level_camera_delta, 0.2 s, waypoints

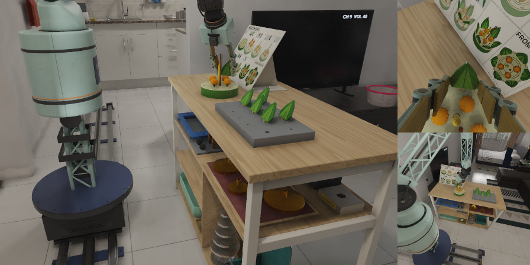R 120 280 1368, 22 87 44, 90 0 -44, 60. Camera 1119, 0 40 92, 100 0 0

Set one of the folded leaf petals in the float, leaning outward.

R500513500500500500490
